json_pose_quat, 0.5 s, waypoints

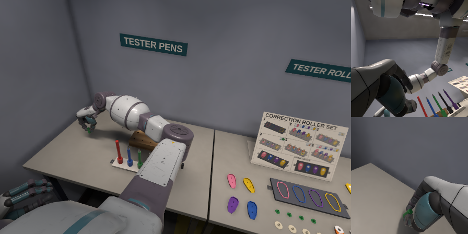R 687 295 923, 0 9 -100, 2 100 9, 1, tips 21 40 153, 24 70 155, 9 53 85. L 293 178 966, 78 -57 -26, -21 15 -97, 30, tips 22 -33 154, 30 -83 155, 6 -84 154. Base. Camera 74 -304 1598, 79 13 -60, 23 -97 8
{"right": {"position": [0.687, 0.295, 0.923], "rotation": [0.001, -0.011, -0.999, -0.043], "gripper": 0.001, "thumb": [0.021, 0.040, 0.153], "index": [0.024, 0.070, 0.155], "middle": [0.009, 0.053, 0.085]}, "left": {"position": [0.293, 0.178, 0.966], "rotation": [0.273, -0.360, 0.708, -0.543], "gripper": 0.030, "thumb": [0.022, -0.033, 0.154], "index": [0.030, -0.083, 0.155], "middle": [0.006, -0.084, 0.154]}, "base": [0.000, 0.000, 0.000]}

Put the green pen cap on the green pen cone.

{"right": {"position": [0.652, 0.180, 0.986], "rotation": [-0.001, -0.113, -0.993, -0.045], "gripper": 0.000, "thumb": [0.022, 0.047, 0.151], "index": [0.025, 0.064, 0.153], "middle": [0.009, 0.054, 0.080]}, "left": {"position": [0.293, 0.177, 0.966], "index": [0.030, -0.083, 0.154], "middle": [0.006, -0.083, 0.154]}}
